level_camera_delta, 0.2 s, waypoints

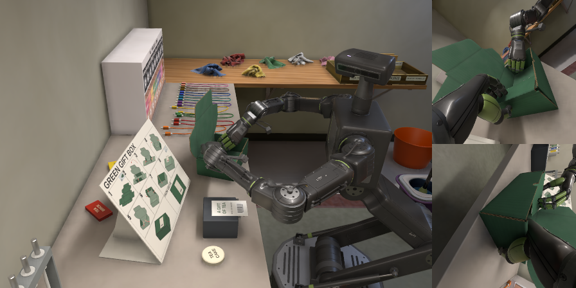R 55 783 1393, -62 72 33, -32 15 -93, 5, tips 13 38 124, 21 58 123, 4 57 123, -13 58 121, -27 63 109. L 1 729 1169, -11 90 43, 0 43 -90, 28, tips 17 -30 122, 22 -70 124, 4 -74 124, -13 -77 122, -28 -79 109. Base. Camera 804, 1 49 87, 100 -2 0

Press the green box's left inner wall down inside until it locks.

R499512500500497503495t505529486i500493498m500499500r500501500l500500500 L488498509505515509527t497520502i499488501m500494502r500498500l500497500 B500500500
